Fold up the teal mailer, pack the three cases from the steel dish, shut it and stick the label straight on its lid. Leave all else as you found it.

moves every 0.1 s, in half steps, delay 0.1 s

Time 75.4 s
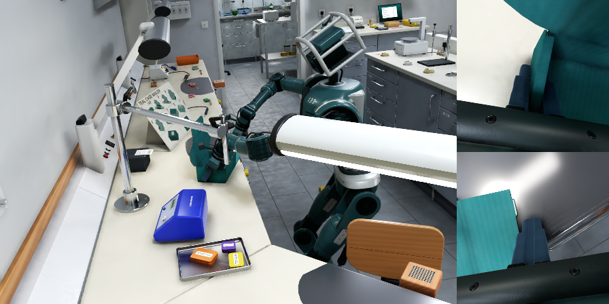C523 R486707754456589513526499596000e552638806 L457703674446583514523499597009e515641599

R494498478494498501500
R495490485487498503500
R495482485478498506500
R493476482472498506500
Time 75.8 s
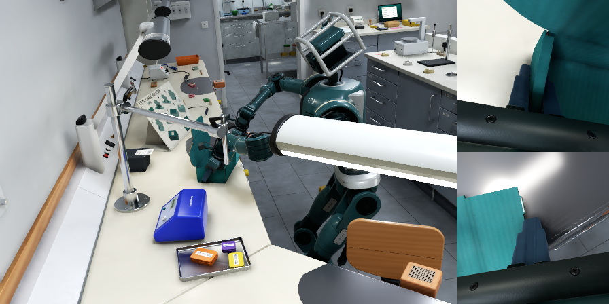C523 R485706752455589510526503596000e552638806 L457703673446583514523499597009e515641599

R494472480472498506500
R493470476476498507500
R492470468483498505500
R490472461e483488492
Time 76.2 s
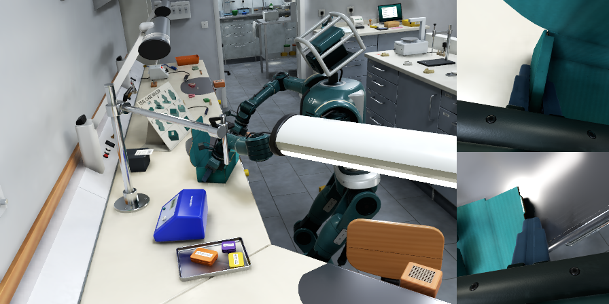C523 R484700750451587493526522594000e559637810 L457703673446583514523499597009e515641599

R488482450e469488483
R487496446e462496478
R485510452496500501500e464504478
R488522461
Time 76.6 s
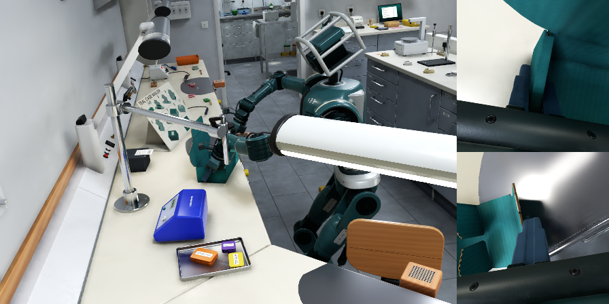C523 R482696740451587491525524594000e552636805 L457703673446583514523499597009e515641599

R491536474
R495550485
R497540493501498496500
R495492495502498498500
